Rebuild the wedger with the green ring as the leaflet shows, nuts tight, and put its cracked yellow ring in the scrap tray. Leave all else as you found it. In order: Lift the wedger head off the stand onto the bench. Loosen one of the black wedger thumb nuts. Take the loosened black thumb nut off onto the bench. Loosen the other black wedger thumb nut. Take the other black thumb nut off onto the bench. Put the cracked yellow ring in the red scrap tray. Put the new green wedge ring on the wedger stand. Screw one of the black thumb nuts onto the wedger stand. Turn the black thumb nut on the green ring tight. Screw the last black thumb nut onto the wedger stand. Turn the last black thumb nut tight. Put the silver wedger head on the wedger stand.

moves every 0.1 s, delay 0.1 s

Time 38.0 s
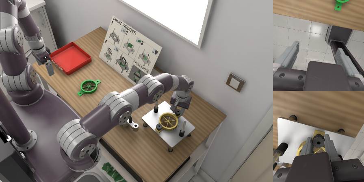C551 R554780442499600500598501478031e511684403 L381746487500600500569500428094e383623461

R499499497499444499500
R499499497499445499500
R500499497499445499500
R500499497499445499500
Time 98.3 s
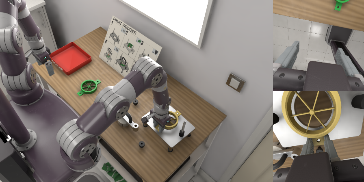C551 R526778419501600500564499423029e507657402 L381745487500600500569500428094e383623461

R470475490
R458481487500499501500
R450488488
R447492491500499501500
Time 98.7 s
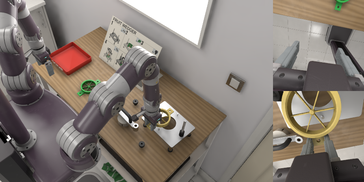C551 R511772415501600500564500423029e499646403 L381745487500600500569500428094e383623461

R446495498
R448496508500499500500
R454497521
R460498533500499500500
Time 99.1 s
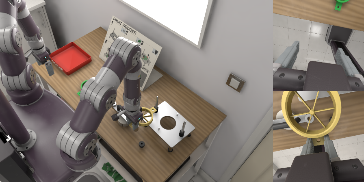C551 R490770418500600500565500424029e485643411 L381745487500600500569500428094e383623461

R465498542
R469498546500498500500
R471498547
R472500547
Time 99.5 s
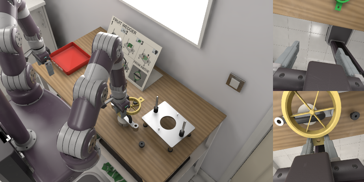C551 R475770439500600499566499425029e471645418 L381746487500600500569500428094e383623461

R472501548501499500500
R473503547
R473507547
R473512546
